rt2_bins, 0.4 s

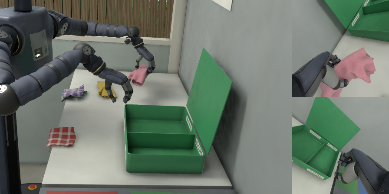R 538 -151 292, 16 6 -98, 93 33 17, 26, tips 15 26 124, 21 67 125, 4 67 125, -12 67 122, -28 69 109. L 455 514 178, -9 2 -100, -99 14 9, 48, tips 16 -11 125, 21 -74 126, 4 -73 125, -13 -71 122, -28 -69 109. Base. Camera 918 -1326 832, -21 89 -39, 96 26 8

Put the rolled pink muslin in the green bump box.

0 128 128 128 128 128 128 188 128 128 128 128 128 128 128 128 128 128 128 128 128 128 128 147 84 135 128 128 85 167 128 128 128 128 128 128 128 128 128 128 128 128 128 128 128 128 128 128
